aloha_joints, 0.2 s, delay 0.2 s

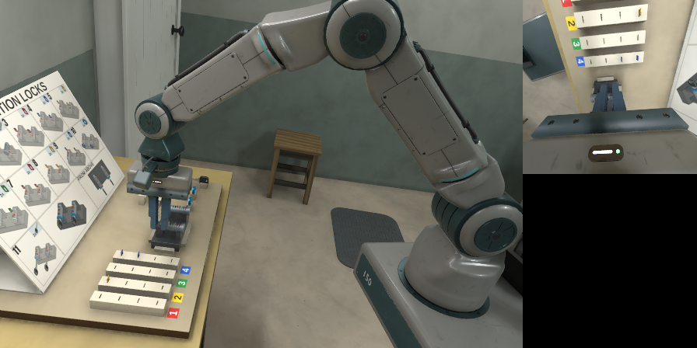R joints 8 40 -16 92 13 49 -107, 585 -185 916, 0 0 -100, 98 -22 0, 9. Torso joints 519. Base. Camera 572 464 1390, -23 -85 -47, -97 19 14
[0.145, 0.695, -0.278, 1.613, 0.230, 0.863, -1.865, 0.08, 0.519, 0.000, 0.000, 0.000]

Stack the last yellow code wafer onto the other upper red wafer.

[0.029, 0.782, -0.264, 1.452, 0.219, 0.942, -1.702, 0.09, 0.519, 0.000, 0.000, 0.000]
